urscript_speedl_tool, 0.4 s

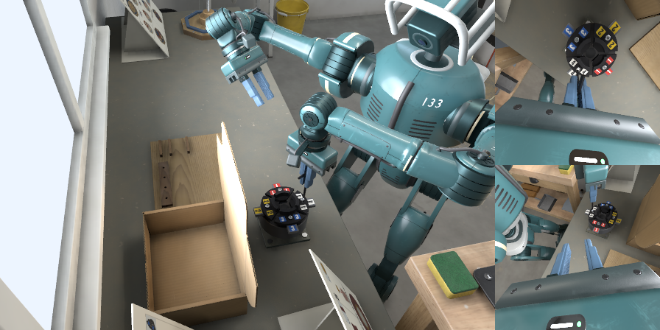R 52 601 832, 53 70 -48, -68 0 -74, 28. L 154 704 643, 1 100 -1, -66 1 75, 5. Base. Camera 878, 1 71 70, 100 -2 0

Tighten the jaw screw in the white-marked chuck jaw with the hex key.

speedl(in_tool([0.000, 0.000, 0.000, 0.00, 0.00, 0.00]), a=5) # right
rq_move(191) # right
speedl(in_tool([-0.002, 0.002, 0.000, 0.01, 0.00, -2.06]), a=5) # left
rq_move(255) # left
set_base([0.000, 0.000, 0.000])
